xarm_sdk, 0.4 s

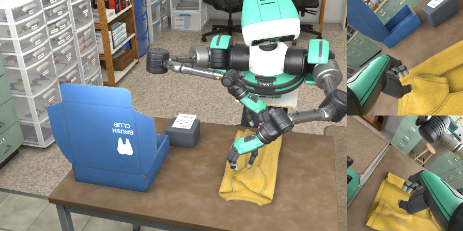R 390 -5 82, 1 3 -100, 12 99 3, 26, tips 15 26 124, 21 67 125, 4 68 125, -13 68 122, -27 68 110. L 666 -23 78, 1 -6 -100, -12 99 -6, 26, tips 15 -26 125, 21 -67 125, 4 -67 125, -13 -68 122, -29 -69 110. Base. Camera 1815 121 926, -83 -28 -49, -29 96 -5
right.set_servo_cartesian([390.0, -4.8, 82.0, 178.0, 0.0, 172.9])
right.set_gripper_position(231)
right.move_thumb(15.1, 26.4, 124.3)
right.move_index(20.9, 67.4, 125.1)
right.move_middle(3.7, 67.8, 125.3)
right.move_ring(-12.6, 67.9, 121.8)
right.move_little(-27.2, 67.6, 109.7)
left.set_servo_cartesian([665.9, -22.8, 77.6, -176.3, 0.1, -173.1])
left.set_gripper_position(229)
left.move_thumb(15.0, -26.3, 124.6)
left.move_index(21.3, -67.1, 125.4)
left.move_middle(4.2, -67.3, 125.1)
left.move_ring(-12.7, -67.7, 121.8)
left.move_little(-28.5, -69.4, 109.5)
base.move(0.0, 0.0, 0.0)

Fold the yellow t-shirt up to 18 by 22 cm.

right.set_servo_cartesian([439.6, -50.8, 91.2, 176.5, 0.0, 167.8])
right.set_gripper_position(260)
right.move_thumb(15.2, 24.6, 124.3)
right.move_index(20.8, 69.1, 125.2)
right.move_middle(3.7, 69.2, 125.3)
right.move_ring(-12.6, 69.2, 121.8)
right.move_little(-27.2, 71.8, 108.7)
left.set_servo_cartesian([680.5, 19.1, 82.3, -176.2, 0.1, -168.1])
left.set_gripper_position(264)
left.move_thumb(15.0, -23.9, 124.5)
left.move_index(21.3, -68.9, 125.4)
left.move_middle(4.3, -69.0, 125.0)
left.move_ring(-12.7, -69.3, 121.8)
left.move_little(-27.2, -71.7, 109.5)
base.move(0.0, 0.2, 0.0)
